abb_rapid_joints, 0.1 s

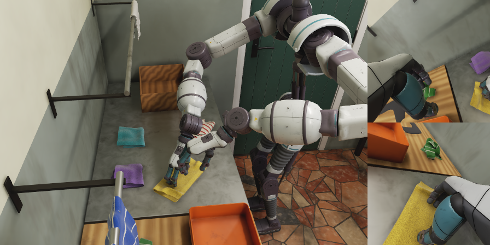R joints 74 1 -102 78 41 -46 48, 594 332 829, 1 0 -100, 66 75 0, 76, tips 21 10 153, 30 106 154, 6 106 155. L joints 66 94 -75 123 36 -44 66, 555 520 1072, 20 5 -98, -96 -19 -21, 50, tips 21 -23 153, 30 -93 155, 6 -93 155. Torso joints 566. Base. Camera 666 1351 1913, -7 -79 -60, -100 10 -1
T_ROB_R: MoveAbsJ [74.3,0.6,-101.8,77.7,40.8,-45.9,48.4], vmax, fine, tool0;
T_ROB_R: g_MoveTo 75.9;
T_ROB_R: Set_thumb [21.4,9.9,153.2];
T_ROB_R: Set_index [30.0,106.2,154.4];
T_ROB_R: Set_middle [5.7,106.3,154.6];
T_ROB_L: MoveAbsJ [65.7,94.2,-75.3,123.1,36.5,-44.3,66.4], vmax, fine, tool0;
T_ROB_L: g_MoveTo 50.3;
T_ROB_L: Set_thumb [21.5,-22.6,153.4];
T_ROB_L: Set_index [29.7,-93.5,154.6];
T_ROB_L: Set_middle [5.9,-93.1,154.6];
Set_torso [566.0];
Set_base [0.0,0.0,0.0];

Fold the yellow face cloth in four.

T_ROB_R: MoveAbsJ [73.8,0.5,-101.9,77.1,40.3,-45.5,48.4], vmax, fine, tool0;
T_ROB_R: g_MoveTo 76.2;
T_ROB_R: Set_thumb [21.5,9.7,153.2];
T_ROB_R: Set_index [30.0,106.4,154.4];
T_ROB_R: Set_middle [5.7,106.5,154.7];
T_ROB_L: g_MoveTo 50.4;
T_ROB_L: Set_thumb [21.4,-22.0,153.5];
T_ROB_L: Set_index [29.8,-93.2,154.1];
T_ROB_L: Set_middle [5.9,-93.1,154.0];
Set_base [0.1,0.0,0.0];
